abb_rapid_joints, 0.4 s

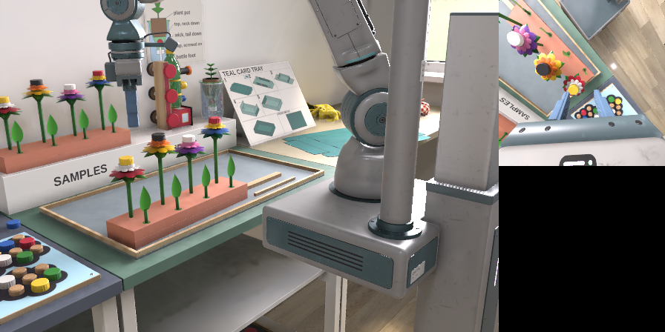R joints -45 19 -5 99 2 63 165, 423 320 1054, 0 0 -100, -82 58 0, 45. Torso joints 509. Base. Camera -443 908 1267, 65 -70 -30, -74 -68 -1
MoveAbsJ [-45.4,18.8,-5.1,99.0,1.9,62.5,165.1], vmax, fine, tool0;
g_MoveTo 45.5;
Set_torso [508.7];
Set_base [0.0,0.0,0.0];

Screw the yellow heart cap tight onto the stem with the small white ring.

MoveAbsJ [-47.0,15.6,-4.6,101.7,1.5,63.1,167.2], vmax, fine, tool0;
Set_base [-0.2,0.0,0.0];
